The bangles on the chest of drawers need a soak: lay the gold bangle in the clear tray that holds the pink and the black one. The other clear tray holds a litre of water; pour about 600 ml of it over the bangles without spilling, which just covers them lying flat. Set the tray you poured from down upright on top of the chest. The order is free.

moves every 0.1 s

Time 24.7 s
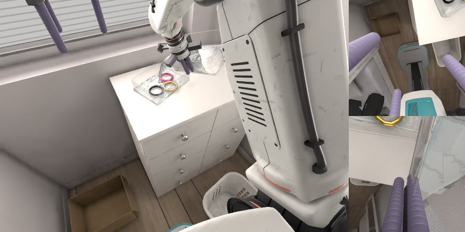C549 R517608402537591520464494593009e515503304 L442550352500600500588500548116e438498253

R499495498503500498500e491505502
R500495498503500498500e491505502
R500495498502500497500e492506503
R499495498502500497500e492506503
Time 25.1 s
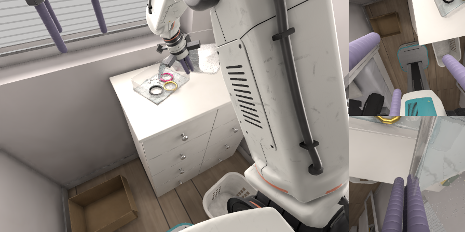C549 R517608402541589520464495593009e513503304 L442550352500600500588500548116e438498253

R499495499503500498500e491505502
R500495499503500498500e491505502
R500496498502500497500e491506503
R499496498502500497500e491507503
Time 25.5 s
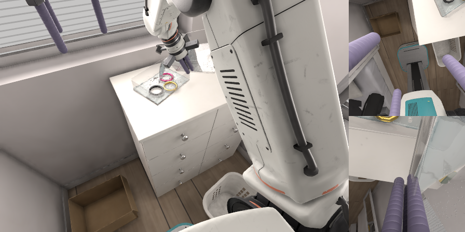C549 R517607402544587520464497593009e511505304 L442550352500600500588500548116e438498253

R499496498502499497500e493506503
R499495498502499497500e495505504
R499495498502500497500
R499495498502500497500e498504506
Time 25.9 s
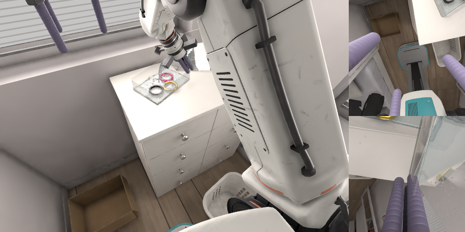C549 R517607402548585521464498593009e510505304 L442550352500600500588500548116e438498253

R500495498502500496500
R500495499502500496500
R499496499502500496500e499505508
R498496499502500496500e501504509
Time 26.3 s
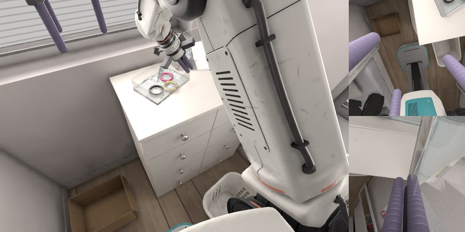C549 R517606402553582521464499593009e510506305 L442550352500600500588500548116e438498253

R499496498502500496500
R499496498502500496500e496506507
R499495498501500495500
R499495498501500496500
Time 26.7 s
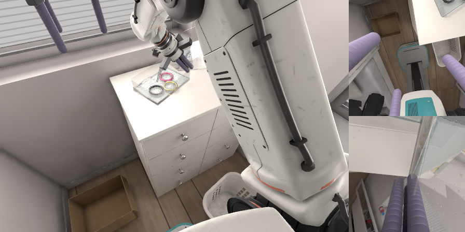C549 R517605402559578521464502593009e509507306 L442550352500600500588500548116e438498253

R499496499502500497500e499505507
R499497499502500497500e500505508
R500497498e496505505
R500497498501499499500e495504504
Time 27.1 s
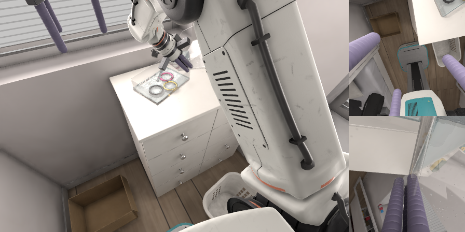C549 R517605402561576522464503593009e509508307 L442550352500600500588500548116e438498253

Re496505504
R499497498501500499500e495505504
Re496506505
R500498498501500498500
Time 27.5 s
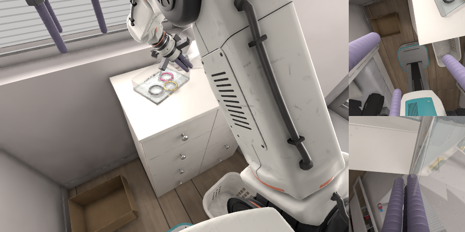C549 R517605402562575522464503593009e508508307 L442550352500600500588500548116e438498253

R500498498502500498500e501504508
R499497499502500497500
R499496499501500497500
R499497498501500497500
